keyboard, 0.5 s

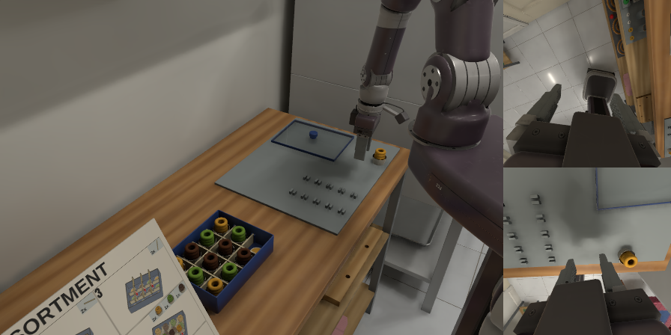R 311 633 1014, -1 100 0, 45 1 89, 46. L 203 459 177, 0 100 0, -40 0 91, 94. Base. Camera 727, 0 56 83, 100 0 0

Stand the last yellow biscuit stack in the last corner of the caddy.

R> d58 f13 w60 e2
